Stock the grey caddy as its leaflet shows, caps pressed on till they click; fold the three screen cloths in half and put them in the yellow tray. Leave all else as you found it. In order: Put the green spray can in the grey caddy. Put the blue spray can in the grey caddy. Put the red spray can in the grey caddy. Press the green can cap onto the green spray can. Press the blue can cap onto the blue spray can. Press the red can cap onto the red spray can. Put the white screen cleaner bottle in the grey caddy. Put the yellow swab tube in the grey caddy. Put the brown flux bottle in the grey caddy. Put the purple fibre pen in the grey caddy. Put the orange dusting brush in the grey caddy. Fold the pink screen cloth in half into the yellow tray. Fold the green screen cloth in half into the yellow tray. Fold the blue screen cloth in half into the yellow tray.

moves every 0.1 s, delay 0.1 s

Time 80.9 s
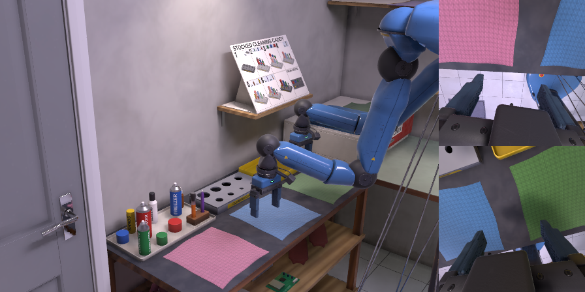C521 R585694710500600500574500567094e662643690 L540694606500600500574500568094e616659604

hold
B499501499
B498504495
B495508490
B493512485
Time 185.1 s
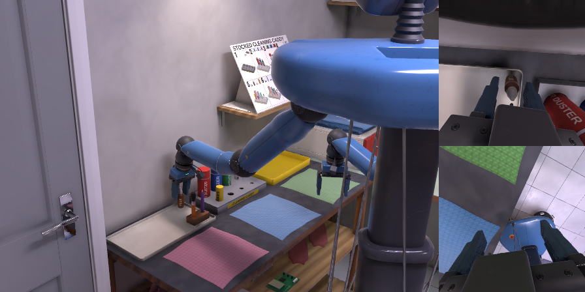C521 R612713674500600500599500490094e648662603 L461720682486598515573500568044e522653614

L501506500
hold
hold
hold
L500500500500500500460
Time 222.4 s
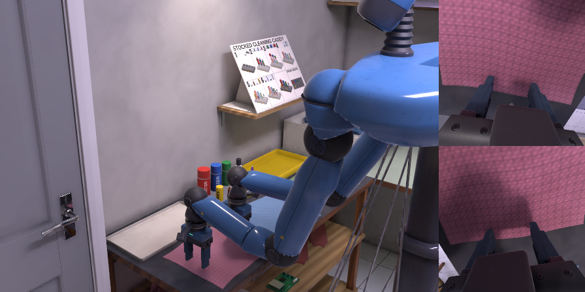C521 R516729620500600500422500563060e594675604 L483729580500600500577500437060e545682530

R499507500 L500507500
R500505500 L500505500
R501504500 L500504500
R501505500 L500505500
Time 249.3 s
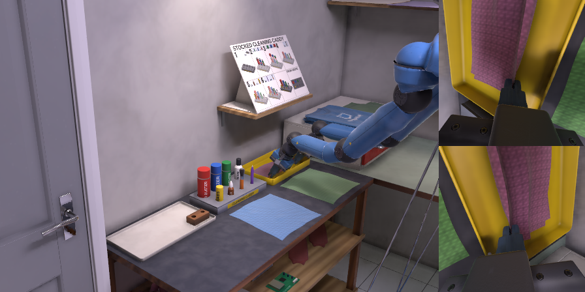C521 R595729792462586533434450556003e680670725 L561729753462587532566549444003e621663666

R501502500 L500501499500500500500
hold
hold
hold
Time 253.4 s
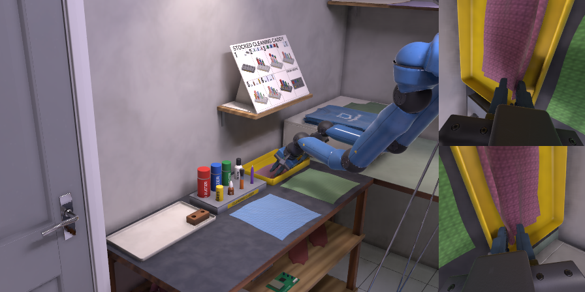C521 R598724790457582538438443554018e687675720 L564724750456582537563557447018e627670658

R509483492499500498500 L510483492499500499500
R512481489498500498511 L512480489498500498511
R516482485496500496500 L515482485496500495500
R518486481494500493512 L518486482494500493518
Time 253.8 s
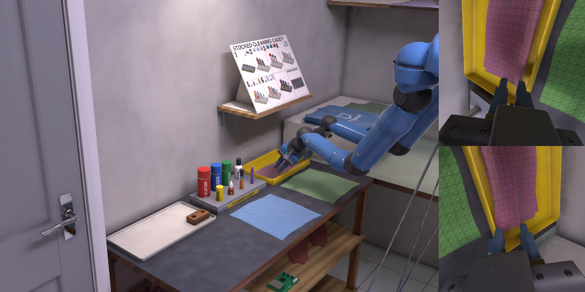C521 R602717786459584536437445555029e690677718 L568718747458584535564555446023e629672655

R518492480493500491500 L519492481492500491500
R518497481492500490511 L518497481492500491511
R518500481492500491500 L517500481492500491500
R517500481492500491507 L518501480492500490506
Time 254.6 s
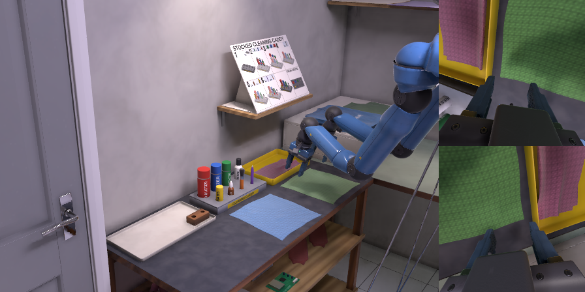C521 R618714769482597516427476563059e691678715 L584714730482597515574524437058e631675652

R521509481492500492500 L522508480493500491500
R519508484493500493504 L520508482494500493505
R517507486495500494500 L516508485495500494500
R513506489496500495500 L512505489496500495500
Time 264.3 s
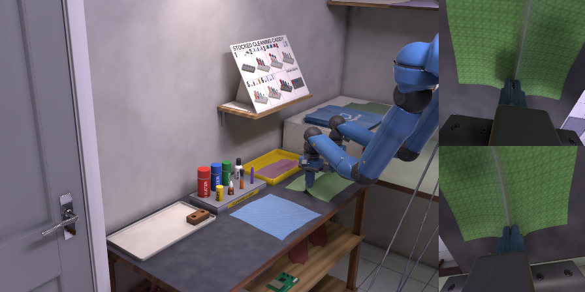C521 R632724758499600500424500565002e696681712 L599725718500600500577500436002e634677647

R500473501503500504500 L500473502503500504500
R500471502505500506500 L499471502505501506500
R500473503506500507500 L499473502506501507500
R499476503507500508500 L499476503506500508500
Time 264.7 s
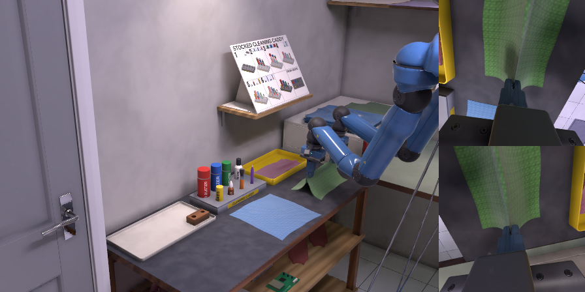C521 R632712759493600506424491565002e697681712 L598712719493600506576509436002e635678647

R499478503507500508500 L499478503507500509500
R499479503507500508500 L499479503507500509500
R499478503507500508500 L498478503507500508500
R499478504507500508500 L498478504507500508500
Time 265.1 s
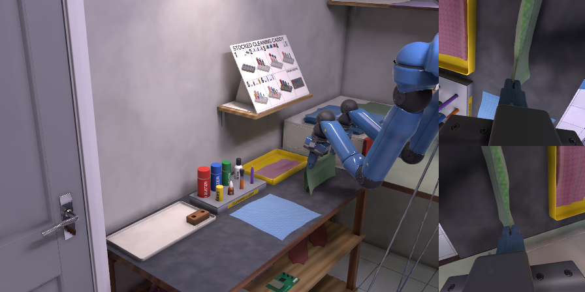C521 R632702760481597517426475563002e700682709 L598703720481597516574525438002e638679644

R497481505507500508500 L497481505507500508500
R494483507507500509500 L494483507506500509500
R490487509507500509500 L489487510506500509500
R486491512507501508500 L486491513507500508500
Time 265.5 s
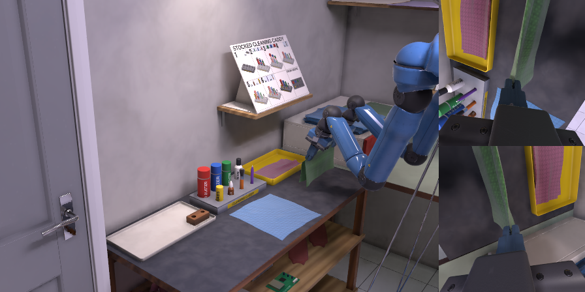C521 R630694762469591527431459559002e703683708 L596694723469591526570541441002e639680643

R483495515507500508500 L483495515507500508500
R481497517507500508500 L480497516507500509500
R480497517507500509500 L479497517508500509500
R479497518508500509500 L479497517508500509500
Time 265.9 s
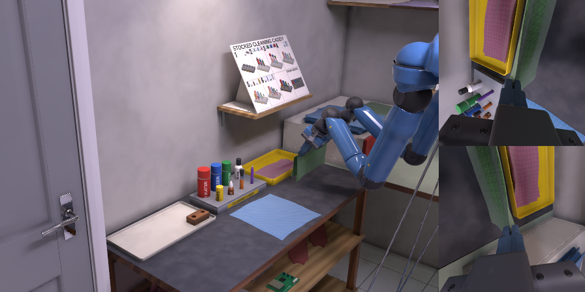C521 R622692769458584536437445555002e703683708 L588692730458584535564555446002e639680643

R478497519508500509500 L478497518507500509500
R477498519507500509500 L477498519507500508500
R476498520507500508500 L476499520507500508500
R476499521507500508500 L475499520507500508500
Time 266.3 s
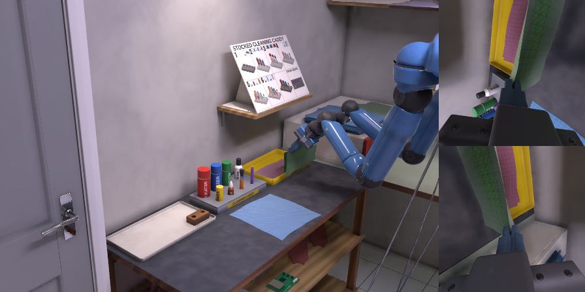C521 R612691778448573544444432548002e701682709 L578691738448574544556568452002e638679645

R475500521507500508500 L474499521507500508500
R475499521506500507500 L475500521506500507500
R476500521505500506500 L476501520505500506500
R476501522505500506500 L475501520505500506500
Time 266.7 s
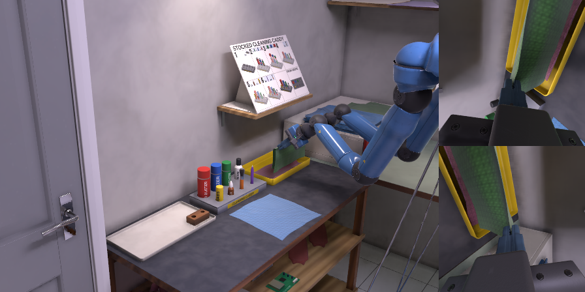C521 R601691787441563550452422541002e697681712 L567691748441563550548577459002e635677648

R476502521505500505500 L475502520504500505500
R476501521504501504500 L476502520504500504500
R476502521503501504500 L476502520504500504500
R477503520503500504500 L475503519503500504500
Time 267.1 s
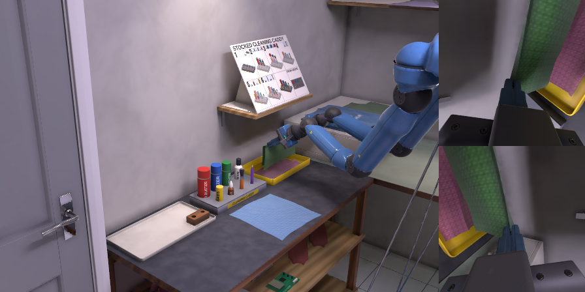C521 R590692796437556554458417536002e691677717 L556692757437556554543583464002e630673654

R477503520503500503500 L476504519502500503500
R477503521502500502500 L477504519502500502500
R479503520501500502500 L478504518502500502500
R481504517501500502500 L479504516
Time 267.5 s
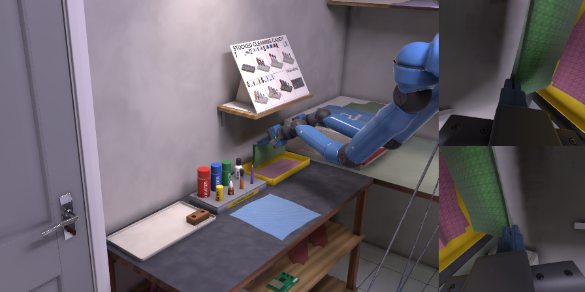C521 R580694805435551556461414533002e683672723 L546694766435551556539586467002e624666662

R483503515 L482503514
R486502513 L485502512501500501500
R489501510501501501500 L488502509
R491501508 L490502507
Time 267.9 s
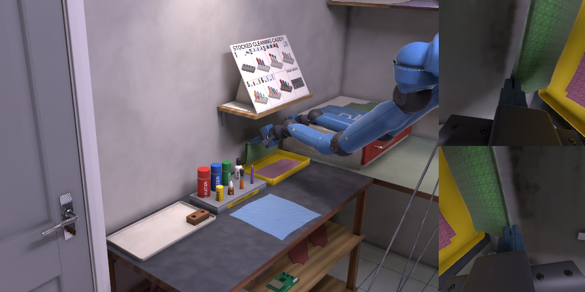C521 R573695812434550556463413532002e676665729 L538695772434549557537587468002e618658670

R494501506 L493501504
R496500504 L496501502
L498501501
hold
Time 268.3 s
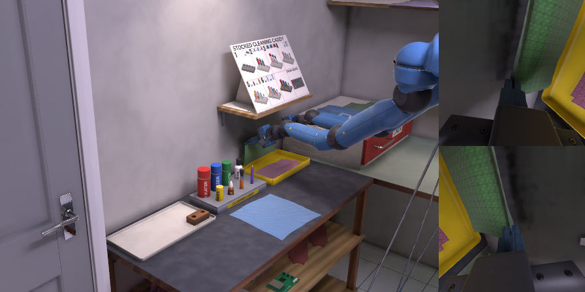C521 R570696814434549557463413532002e672661732 L536696774434549557537587468002e615652673

R501500500 L500499499
hold
hold
hold
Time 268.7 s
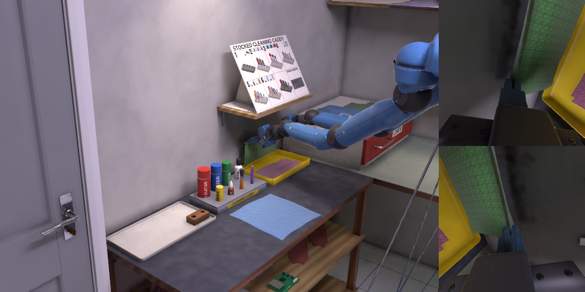C521 R570696814434549557463413532002e672661732 L536696774434549557538587468002e615652673

hold
hold
hold
hold
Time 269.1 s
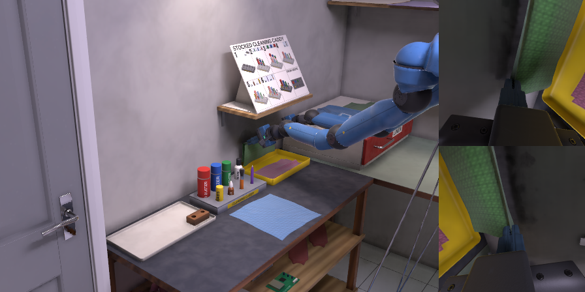C521 R570696814434549557463413532002e672661732 L536696774434549557538587468002e615652673

hold
hold
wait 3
R501500499 L500500499
R502501499 L501501498
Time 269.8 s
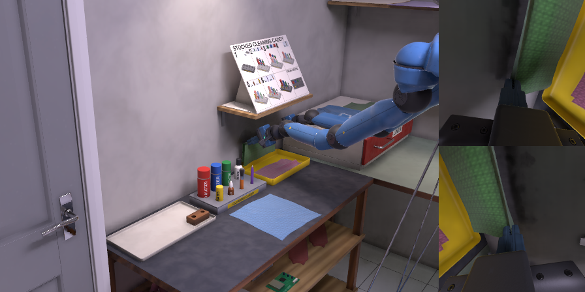C521 R570696814434549557463413532002e672661732 L536696774434549557538587468002e615652673

R504502498499500499500 L503502497499500499500
R505502497499500498500 L505502496498500498500
R505504496498500498500 L505504495498499498500
R505507496498500497500 L504507495498499498500
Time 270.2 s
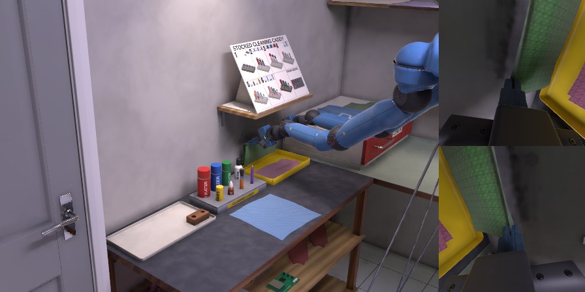C521 R571697813435551556462414533002e673662731 L537697773435551556539586467002e616653672

R505510497498500496500 L504510496497500497500
R505512496497500496500 L504512496497500496500
R506512495496500496500 L505512495497500496500
R507511494496500495500 L507511493496500496500
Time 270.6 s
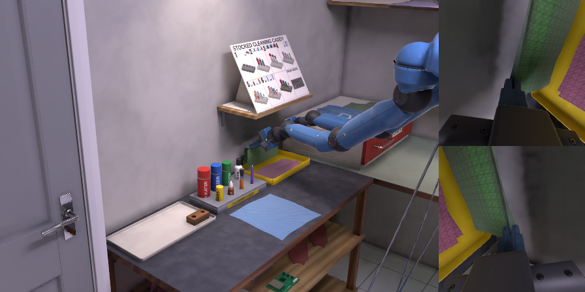C521 R573701811437556554458417537002e673663731 L539701772437556554543583464002e616654672

R509509494497500495500 L509510492496500495500
R510509492497500496500 L509510492496500495500
R510510492496500496500 L509509492496500496500
R509510492496500496500 L510509492496499496500
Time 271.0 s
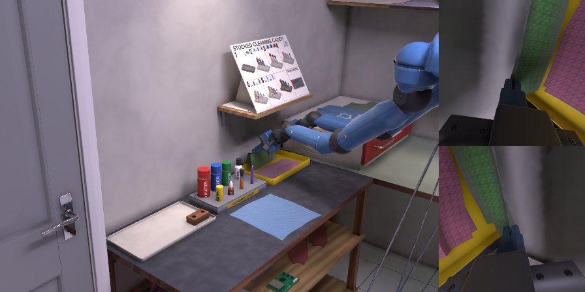C521 R577706808441563551452422541002e675664730 L542706768441563550548577459002e617656671

R510510493496501495500 L510510492496499496500
R510511492496501495500 L509511491496500495500
R510511492496500496500 L509511491496500495500
R510511492497500496500 L510511491496500496500
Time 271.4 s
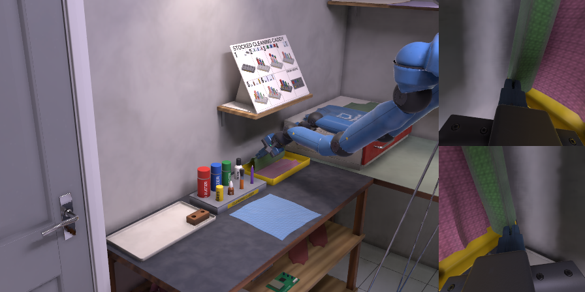C521 R581711805446570547447429546002e676666729 L547711765446570546553571455002e618658669

R510511492497500495500 L511511491496500496500
R511511491497500495500 L510512491497500496500
R511511491497500496500 L510512491497500496500
R510511492497500497500 L510511491497500497500
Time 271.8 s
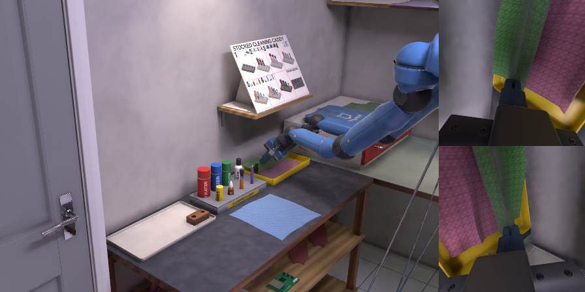C521 R585716801451576543443434549002e678668727 L551716761450576542558565451002e620660667

R511510492497500497500 L511510491497500497500
R512510491498500497500 L511510491498500497500
R511509491498500498500 L511509490498500498500
R511507491498500498500 L511507490498500498500
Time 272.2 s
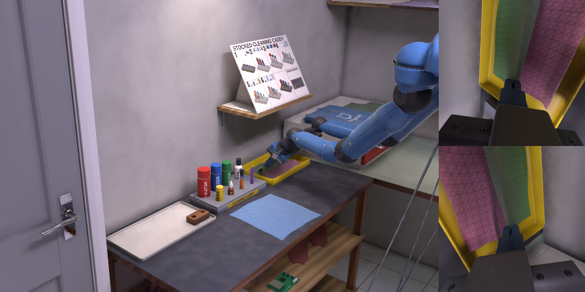C521 R590720797454579540440439552002e681670725 L556721757454580540561561449002e622663665

R510506492 L510505491
R509505492499500499500 L508505492499500499500
R508504493 L507504494
R506502496500500499500 L506503495499499499500
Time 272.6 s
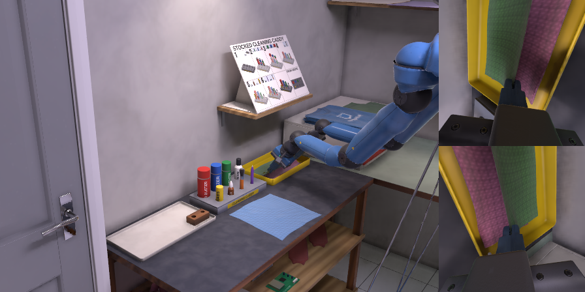C521 R594723793455581538439442553002e684673723 L560724753456581538562558447002e624667661

R504502497 L504502497
R502501498499500499500 L502501498
hold
hold
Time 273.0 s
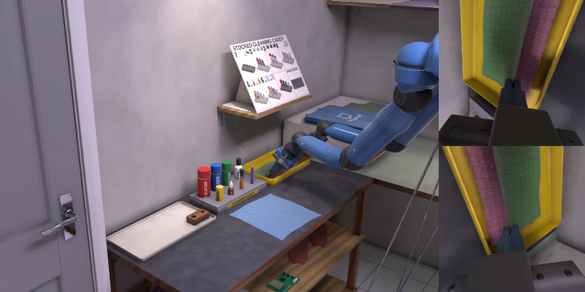C521 R596724791456582537438443553002e686674721 L562725752456582537563557447002e626668660

hold
hold
R500499500501500500516 L500499500500500500516
hold
L499500500
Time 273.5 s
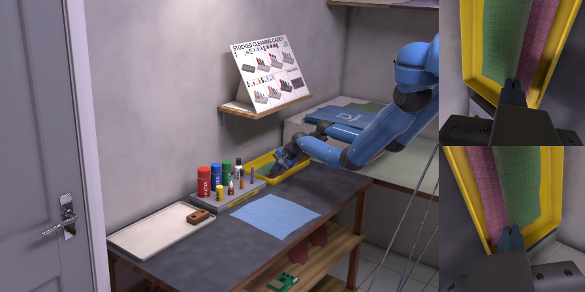C521 R596724791456582537438443553002e685674721 L562725752456582537563557447002e626668660

R500500501
hold
hold
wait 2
R502496498 L502496498
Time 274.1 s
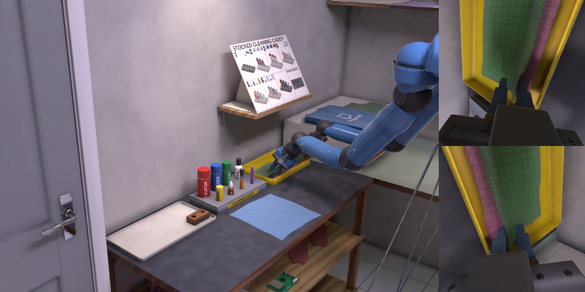C521 R596725792457582538438443553018e685674722 L562725752456582537563557447018e625668660

R504493496499500500500 L504493497499500499500
R506488494499500499500 L507489495
R509484492499500499505 L509483492499500499505
R512480486498500498500 L512479486498500498500
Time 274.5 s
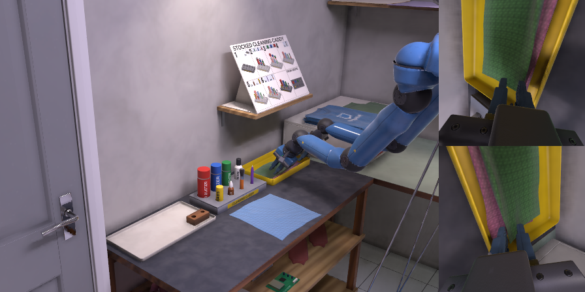C521 R597721790457582537437443554018e687675721 L563722751457583536563556447018e626669659

R514478480497501497513 L514478480498501497513
R514483470496501495500 L515483471497501496500
R514490461495500494526 L514490462495500494526
R513495456495500493500 L513495457494500493500
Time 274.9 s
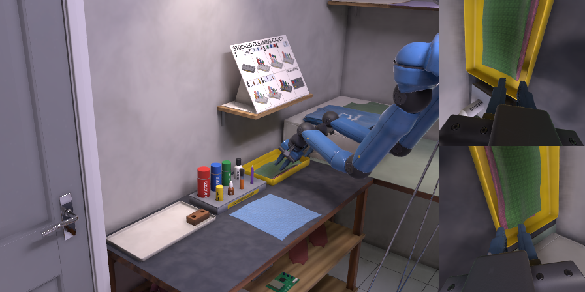C521 R603713781461586534436448556029e690677716 L569713742461585534565552444029e630674652

R511498455494501493510 L511498455494501493510
R507500454494501493500 L508500454494501493500
R504501454494501493505 L503501454493501494505
R498502454494501494500 L497502455494501494500
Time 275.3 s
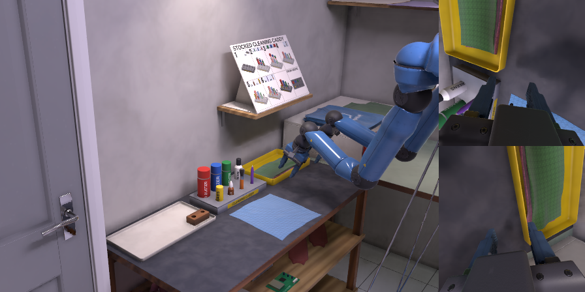C521 R608712762470591527431460561054e693680710 L574712722470592527569540440054e633679642

R492503455494501494500 L491503456494500494500
R485504456495501494500 L485505457495500494500
R481505458495501495500 L480505459495501495500
R480505460495501495500 L477506460495501495500
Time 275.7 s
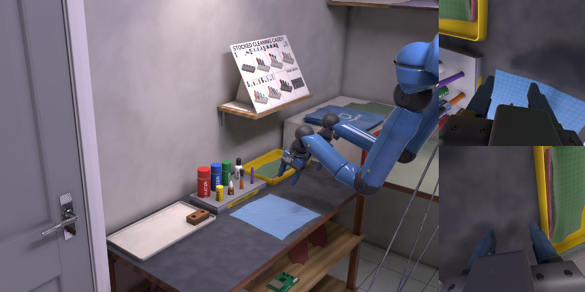C521 R605713742479596520429471565059e689679705 L571713703478596520571529436059e633681634

R479505460495500495504 L477505462495501495504
R479505460496500496500 L477505462495501496500
R479505461496501496500 L478505462496501496500
R479504461495501496500 L478505462496500496500
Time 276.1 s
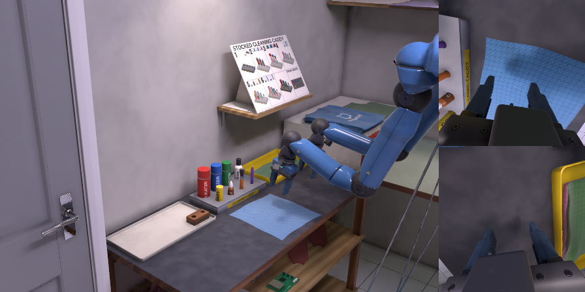C521 R595715725486598514428480567059e680676702 L560715686486598513572519433059e628681631

R479504460495501496500 L477505462495500496504
R479505460496501496497 L477504462496501496497
R479505461496501496500 L478505462496501496500
R480504464496501496500 L479504464496501496500
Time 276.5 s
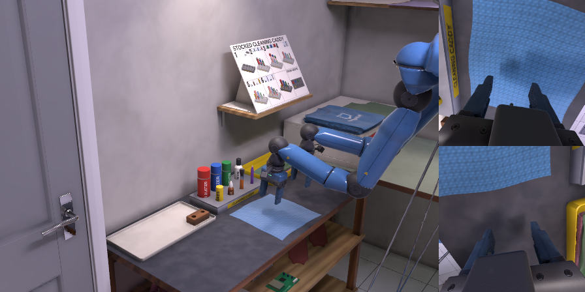C521 R586718707493599508429489569063e669669697 L550718669492599507572511432063e622680628

R482503467496500497500 L481503468496501496500
R485502472496500498500 L484503473496500497500
R488502477497501498500 L488503478497500498500
R491501483498501498500 L491501484498501499500
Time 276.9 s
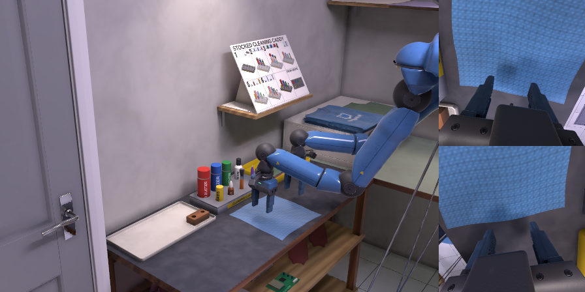C521 R578719693498600502429497570060e659661693 L542720655499600502572502430060e615678626

R495500489 L494500489499500499500
R497500494 L497500495
L499500499
hold
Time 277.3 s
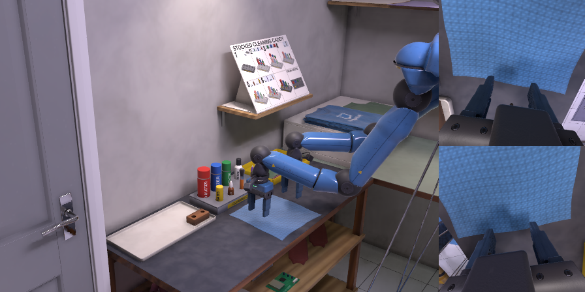C521 R575720687500600500429500571060e654656691 L539720650501600500572500430060e613677625

hold
R501502501 L501502500
R501505501 L501505500
R501510500 L502510499
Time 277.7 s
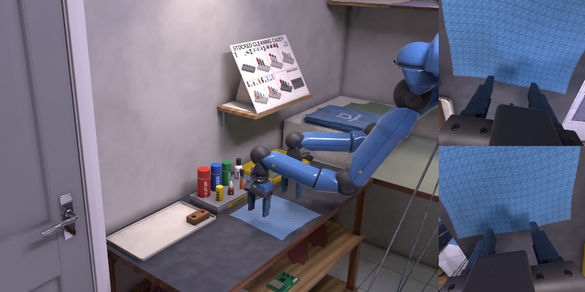C521 R575720687500600500429500571060e654656691 L539721650500600500572500430060e613677625

R501514500500499500500 L502514499
R502517500 L502517499
R502517501 L502517499
R502514501 L502515499
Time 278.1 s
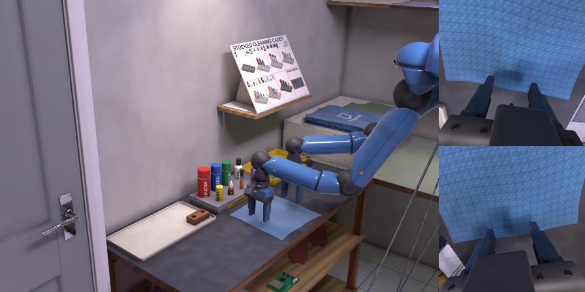C521 R575726687500600500429500570060e654656691 L539726650500600500572500430060e614677625

R501511500 L501511500
R500508500 L500507500
R500505500 L500505500
R500504500 L500504500
